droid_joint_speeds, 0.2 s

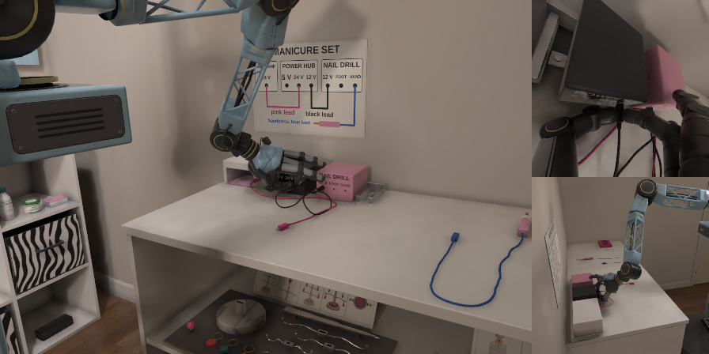R joints 8 77 39 97 49 -68 -1, 847 137 39, 67 -36 -65, 13 -80 58, 6, tips 0 -17 157, 30 94 177, 0 13 159, -30 95 176. Torso joints 656. Base. Camera -127 -655 420, 70 66 -27, 68 -73 -4

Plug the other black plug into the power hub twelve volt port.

[-0.01, 0.01, 0.00, -0.02, 0.01, 0.01, -0.01, 1.00, 0.000, 0.000, 0.000, 0.000, 0.000, 0.000, 0.000, 0.000, 0.000, 0.000, 0.000, 0.000, 0.000, 0.000, 0.000, 0.00]
